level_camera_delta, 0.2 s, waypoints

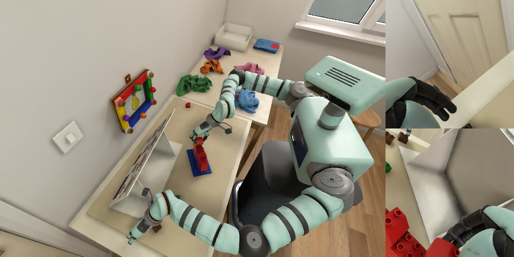R 77 715 534, 0 100 1, -97 0 -24, 26, tips 13 21 104, 17 59 105, 4 59 105. L -166 806 171, -29 94 19, 53 0 85, 41, tips 13 -12 104, 18 -66 105, 3 -66 105. Base. Camera 868, 5 76 65, 100 -6 0

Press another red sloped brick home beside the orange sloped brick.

R501504500502498500485t502519494i500486496m500493498 L500500500500500500501t500500500i500500500m500500500 B500500500
